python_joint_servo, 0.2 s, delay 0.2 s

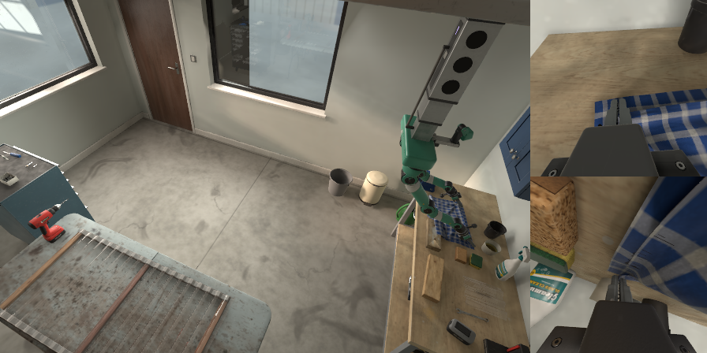R joints 2 36 42 -4 -28 166, 611 -224 900, 76 -5 -65, -14 96 -24, 2. L joints -6 31 52 -7 -36 10, 592 158 900, 73 0 -68, 0 -100 0, 2. Torso joints 372. Base. Camera -524 -1704 2569, -21 68 -70, 95 32 3
right.servo_j([0.027, 0.621, 0.730, -0.066, -0.483, 2.902])
right.gripper.move(0.002)
left.servo_j([-0.099, 0.547, 0.904, -0.123, -0.635, 0.166])
left.gripper.move(0.002)
torso.move(0.372)
base.move(0.000, 0.000, 0.000)

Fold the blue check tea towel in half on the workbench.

right.servo_j([0.032, 0.625, 0.728, -0.072, -0.485, 2.911])
right.gripper.move(0.017)
left.servo_j([-0.098, 0.554, 0.885, -0.123, -0.622, 0.166])
left.gripper.move(0.012)
